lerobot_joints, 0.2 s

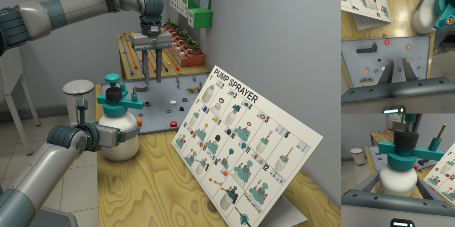R joints 56 23 -77 118 -118 38 -1, 456 189 93, 2 91 -42, 100 -2 0, 117. L joints 104 70 -96 118 98 -94 -6, 497 402 171, 0 -1 -100, -81 -59 1, 32. Torso joints 630. Base. Camera 836 -485 593, -25 82 -51, 96 29 0
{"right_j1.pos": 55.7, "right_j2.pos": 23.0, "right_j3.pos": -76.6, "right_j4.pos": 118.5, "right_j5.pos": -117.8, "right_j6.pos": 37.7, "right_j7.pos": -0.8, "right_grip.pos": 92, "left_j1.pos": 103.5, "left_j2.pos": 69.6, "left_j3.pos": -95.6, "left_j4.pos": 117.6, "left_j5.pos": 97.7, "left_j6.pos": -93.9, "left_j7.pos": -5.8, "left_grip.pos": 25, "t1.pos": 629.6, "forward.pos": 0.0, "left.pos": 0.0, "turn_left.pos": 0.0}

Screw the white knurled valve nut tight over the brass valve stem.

{"right_j1.pos": 55.7, "right_j2.pos": 23.0, "right_j3.pos": -76.7, "right_j4.pos": 118.4, "right_j5.pos": -117.6, "right_j6.pos": 37.6, "right_j7.pos": -0.9, "right_grip.pos": 84, "left_j1.pos": 100.8, "left_j2.pos": 73.1, "left_j3.pos": -97.9, "left_j4.pos": 112.0, "left_j5.pos": 94.0, "left_j6.pos": -90.7, "left_j7.pos": 24.4, "left_grip.pos": 25, "t1.pos": 630.3, "forward.pos": 0.0, "left.pos": 0.0, "turn_left.pos": 0.0}
